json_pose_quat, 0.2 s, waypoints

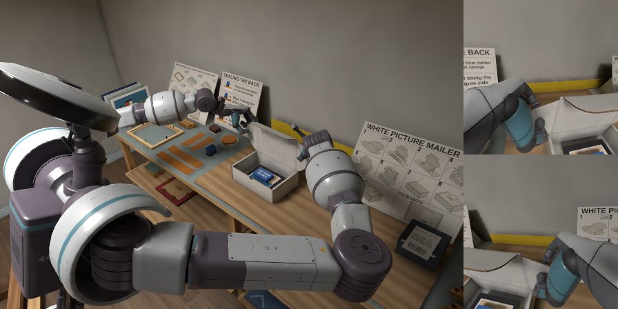R 843 -84 176, 4 56 -83, 100 -9 -1, 1, tips 24 41 133, 27 71 136, 8 54 92. L 843 222 174, 6 -57 -82, -100 -9 -1, 1, tips 24 -41 133, 27 -71 136, 8 -54 92. Base. Camera -41 -705 938, 52 64 -57, 73 -68 -9
{"right": {"position": [0.843, -0.084, 0.176], "rotation": [0.202, -0.705, -0.645, -0.213], "gripper": 0.001, "thumb": [0.024, 0.041, 0.133], "index": [0.027, 0.071, 0.136], "middle": [0.008, 0.054, 0.092]}, "left": {"position": [0.843, 0.222, 0.174], "rotation": [0.200, 0.703, -0.645, 0.224], "gripper": 0.001, "thumb": [0.024, -0.041, 0.133], "index": [0.027, -0.071, 0.136], "middle": [0.008, -0.054, 0.092]}, "base": [0.000, 0.000, 0.000]}

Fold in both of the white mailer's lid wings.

{"right": {"position": [0.843, -0.083, 0.176], "rotation": [0.201, -0.708, -0.642, -0.214], "gripper": 0.000, "thumb": [0.024, 0.045, 0.133], "index": [0.027, 0.066, 0.136], "middle": [0.008, 0.054, 0.094]}, "left": {"position": [0.842, 0.221, 0.174], "rotation": [0.199, 0.704, -0.644, 0.224], "gripper": 0.000, "thumb": [0.024, -0.045, 0.133], "index": [0.027, -0.073, 0.136]}}
